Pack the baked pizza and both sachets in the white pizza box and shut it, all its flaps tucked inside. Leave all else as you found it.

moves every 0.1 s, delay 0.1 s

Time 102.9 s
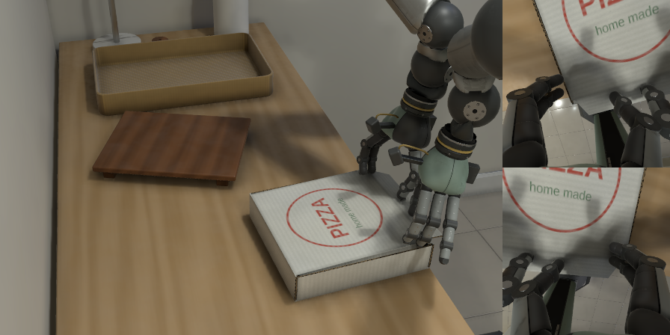C534 R563678502475597494451493587069t500456645i523542647m500543647r477603629e542572555 L570678470475597496508506599071t500546645i523458646m500457647r477398629e572570414

R499496509496497496500e502495534 L505496496505501499500
R497493519491493492500t500499500e507497576 L509493491512503498500t500501500e524496450
R496491524487492490500e518505600 L511491489516503497500t500499500e535494437
R498491525485494488500e530511603 L513490492518500496500t500498500e544507431
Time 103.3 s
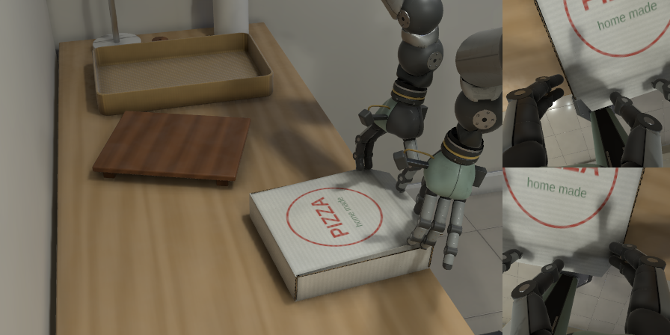C534 R562676507483597484445505583070t500455645i523543647m500543647r477603629e543571570 L572676468477597507510495599072t500547645i523458646m500457647r477398629e576569404

R500492525485497486500 L514491495521495496500
R503493521482503483500 L515493500525488496500
R507495517479511480500 L517495504528481495500
R510499514477517479500 L518499504531478496500
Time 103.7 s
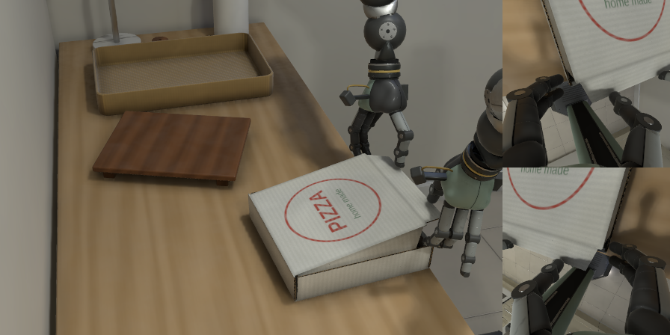C534 R563673516504591459450537578070t500455645i523543647m500543647r477603629e560577610 L578673467480591536497462593071t500545645i523458646m500457647r477398629e597575376

R512503512476520480500 L517503502532478498500
R510511506481518484500 L512510501525482500500
R508518501488513490500 L507518503516488500500
R505518495495507494500 L500519507508493499500e502515501
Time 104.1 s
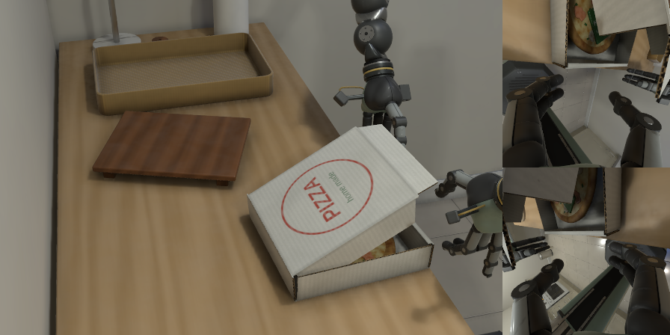C534 R568675519511572431484569570070t500455645i523543647m500543647r477603629e583587631 L584675469468572562472431566071t500545645i523458646m500457647r477398629e629592358

R504513489499503497500 L496513511503496499500
R506506484 L495505517
R509501481 L496501521
R508498484 L498499517500500500500
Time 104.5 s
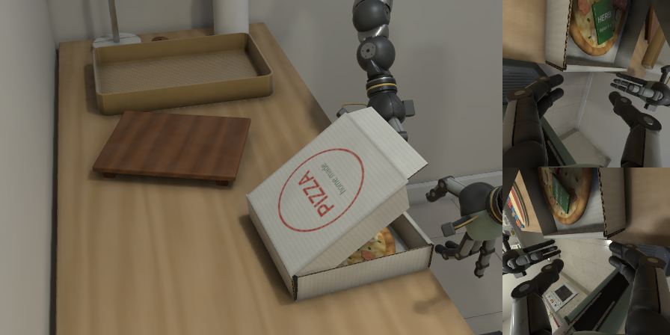C534 R569680513511570429490572569070t500455645i523543647m500543647r477603629e580590629 L582680475466569564468428562071t500545645i523458646m500457647r477398629e626598360

R505498491 L499498509500500499500
R503495496501500499500 L500495503500500498500
R501491499501500498500 L500492501500501498500
R499486500502499496500 L499487500501501496500
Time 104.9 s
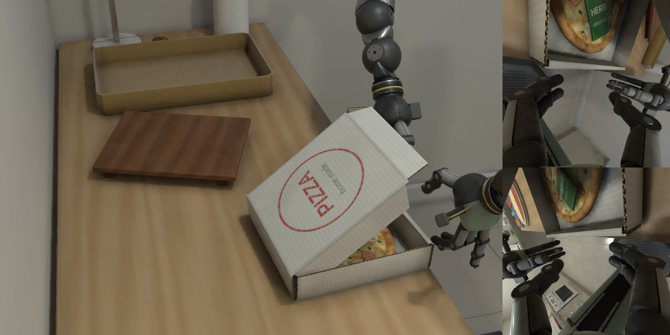C534 R571679510511570430491571570070t500455645i523543647m500543647r477603629e576591626 L581678478468570564466429561071t500545645i523458646m500457647r477398629e620599363

R499483499502498495500 L500483499501502494500
R498479499503498494500 L498479498502502493500
R497475499503498492500 L497476498502502492500
R496473498503497491500 L496472498502503491500
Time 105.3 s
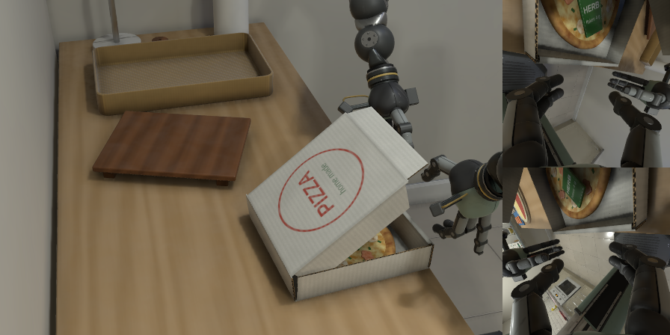C534 R570671510519571433495569572070t500455645i523543647m500543647r477603629e575588625 L580671478476571566462430561071t500545645i523458646m500457647r477398629e618593363

R494470497504497491500 L494470498503503490500e494474501
R491467496504496490500 L491467497503503489500
R490467496504496489500 L490467496504504489500
R493476497502498492500 L493476497503503493500
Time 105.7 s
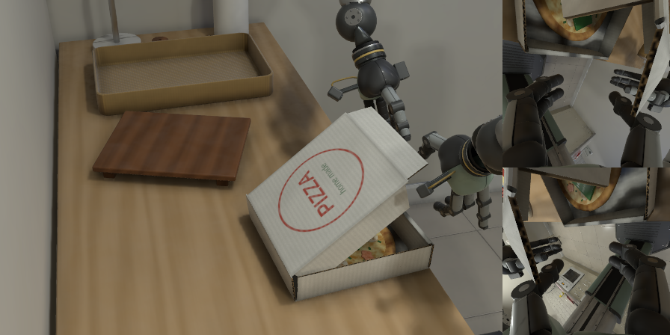C534 R567657509533571438502566575070t500455645i523543647m500543647r477603629e571581622 L577657477490571570454434560071t500545645i523458646m500457647r477398629e616582363

R498490499501499497500
hold
L502500500500500500500
hold
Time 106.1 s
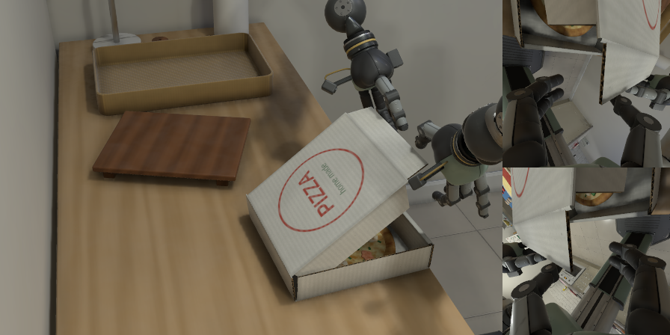C534 R566653508537570439504564577070t500455645i523543647m500543647r477603629e568579620 L576653477494570571452435560071t500545645i523458646m500457647r477398629e616579363

hold
L500500500
R500501500 L499501500
hold
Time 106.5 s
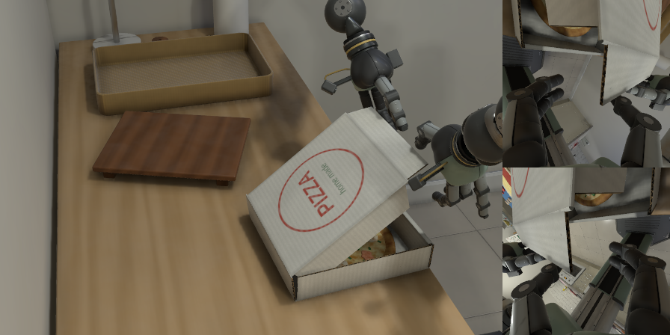C534 R565653508537570439504564577070t500455645i523543647m500543647r477603629e568579620 L576653476494570571452436559071t500545645i523458646m500457647r477398629e616579363

hold
R501498501 L502499499
R503494510498500501500 L508494494501500501500
R502490518497499501500 L513490487502501503500
R494488520495498501500 L508488481503502505500
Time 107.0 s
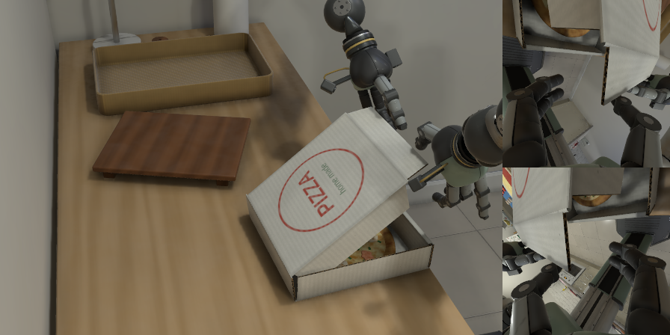C534 R565653510537570439503565576070t500455645i523543647m500543647r477603629e570579622 L576653475494569572452435559071t500545645i523458646m500457647r477398629e619579362

R483488517492496502500 L497488476505504506500
R475489512489493502500 L487489475508507508500
R471490509486489501500e493498493 L482490476511511510500
R470492507483483501500e480494482 L481492477512517511500e501500500
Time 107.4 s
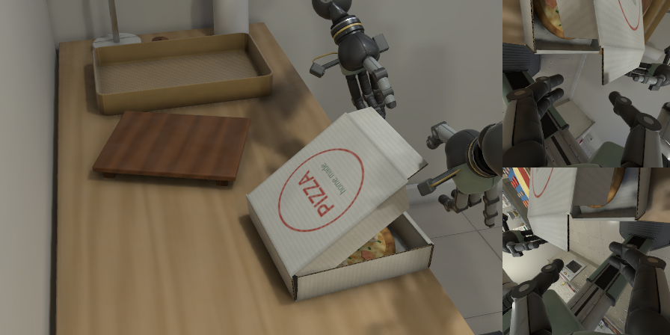C534 R559647518539563433497573568070t500455645i523543647m500543647r477603629e576579626 L576648466492563577463426556071t500545645i523458646m500457647r477398629e632580357

R472494504484477503500 L481494479510523511500
R476498497494475509500 L479497487499525511500
R479502491504477516500 L478502494488523510500
R484504489507482518500 L481503499484518510500
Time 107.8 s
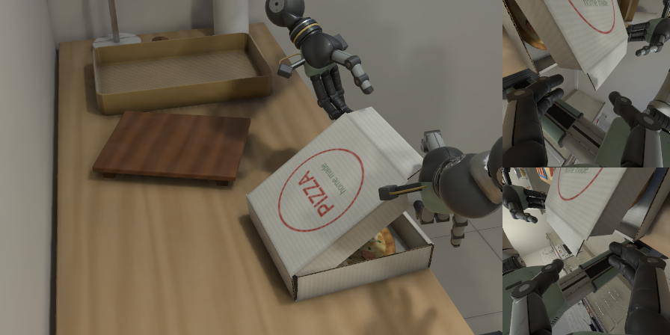C534 R547645519556554437474583548070t500455645i523543647m500543647r477603629e564574615 L567645458508555583493417555071t500545645i523458646m500457647r477398629e625578359

R489505491506487515500 L486505501486513508500
R494505492506492512500 L490505503488509506500
R497505492506495510500 L492505504490505505500
R499503495503497507500 L496503503493503503500
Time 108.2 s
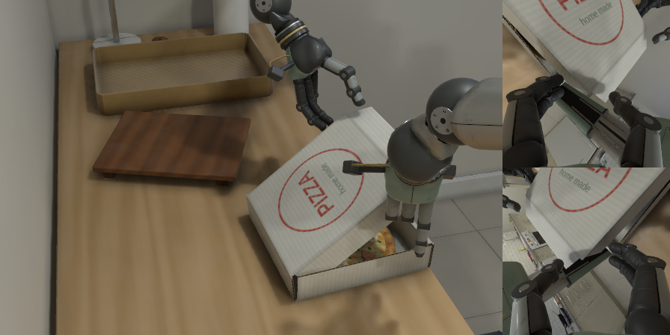C534 R541648515553572455447570548070t500455645i523543647m500543647r477603629e555565601 L559648457517572568516430570071t500545645i523458646m500457647r477398629e610569368

R499500498501499503500 L499501500
R500499500
hold
hold
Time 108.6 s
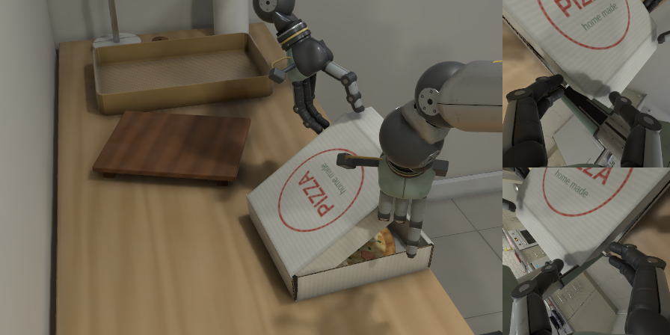C534 R540649514550576459441565548070t500455645i523543647m500543647r477603629e554563598 L558649458517576563519435574071t500545645i523458646m500457647r477398629e607567370

hold
R502499500 L501499501
L502498502
R502499501
L501499500
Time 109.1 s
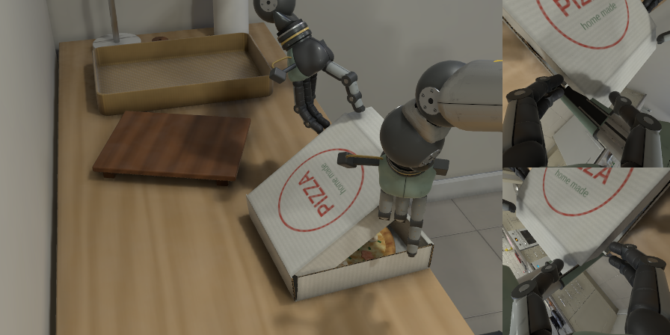C534 R540649514550576459441565548070t500455645i523543647m500543647r477603629e554563598 L558649458517576563519435573071t500545645i523458646m500457647r477398629e607567370

hold
hold
R502499498 L502500502
R504499497 L502500504500499500500
R506498494501500501500 L501499508499499501500
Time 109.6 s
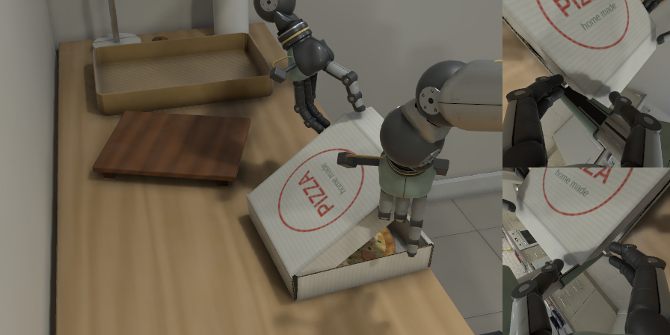C534 R540649514550576459441565548070t500455645i523543647m500543647r477603629e554563598 L558649458517576563519435574071t500545645i523458646m500457647r477398629e607567370

R508497491 L501498511
R509496489501500501500 L501497513498501501500
R510496488501499502500 L501497514498501501500
R511496487501498503500i500492501 L501496517498502501500i500507501
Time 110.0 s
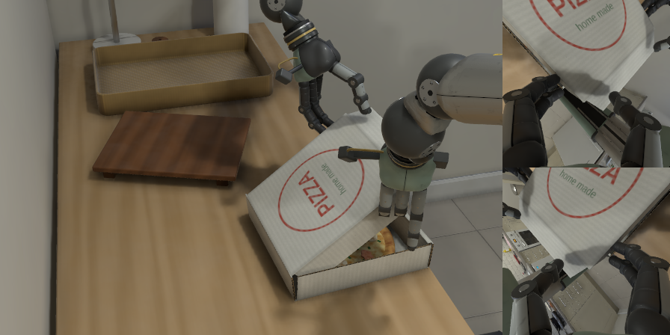C534 R543648511549577460441563550070t500455645i523550646m500543647r477603629e554563598 L559649462516578561519437575071t500545645i523451646m500457647r477398629e605567371

R511496486500497503500i500485501 L501496517498503502500i500513501
R509497489499497501500i500479501 L500497514i500519502
Ri500472502m500496500 Li500526502
R505498493i500467501m500494500 Li500531502m500504500
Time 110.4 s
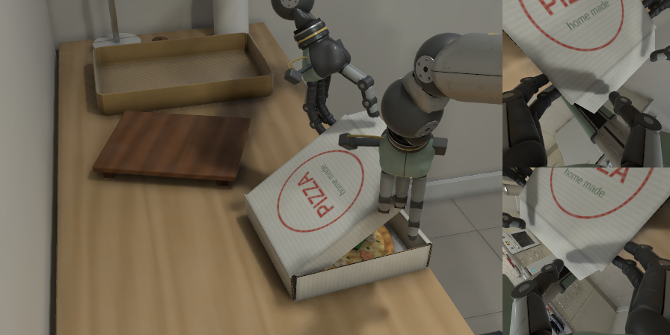C534 R545647508546581463439559553074t500455645i523563644m500547646r477603629e554562596 L559648465515581556519442579073t500545645i523438644m500454647r477398629e602565374

Ri500463501m500493500 Li500535501m500505500
Ri500460500 Li500539501
Ri500457499m500493500 Li500542500m500505500
Ri500454498m500493500 Li500544499m500505500
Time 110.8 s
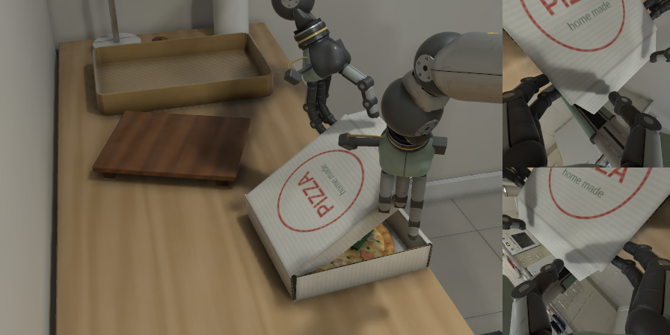C534 R545647508546581464439558554072t500455645i523561644m500545646r477603629e554562596 L559648465515581556518442579072t500545645i523439644m500455647r477398629e602565374

Ri500452497 Li500546498
Ri500451495m500495500 L500497509i500548496
Ri500449494 Li500550495
Ri500448493 Li500552494m500499500
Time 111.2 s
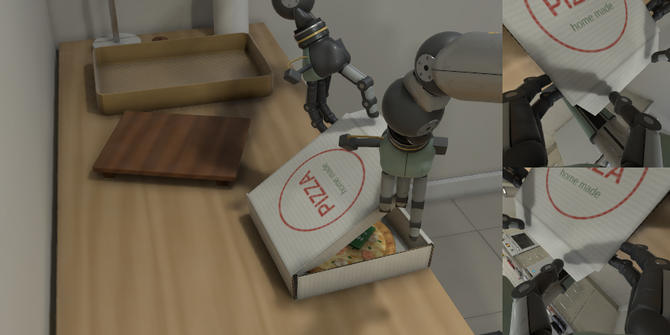C534 R545647509545581464440558555068t500455645i523556645m500541646r477603629e554562597 L559648465515582556517442580068t500545645i523443645m500459647r477398629e602564374

Ri500450492m500501500 Li500551493m500498500
Rm500504500 L499498508i500540491
Rt500501500i500468492 Lt500498500i500523494m500498500
Ri500470492 Li500516496
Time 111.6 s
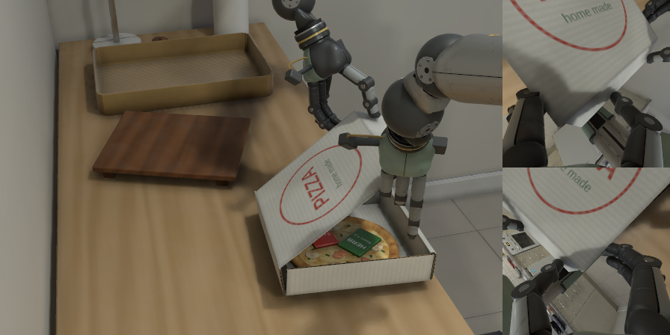C534 R546648508546581463440559554067t500455645i523536646m500540646r477603629e554562597 L559648466515580558518440578071t500547645i523476643m500458647r477398629e602565374

Ri500471493 Lt500495500i500511498
Ri500473494 Li500508499
Ri500474495 Lt500495500i500504501
Ri500476496 Lt500494501i500502502
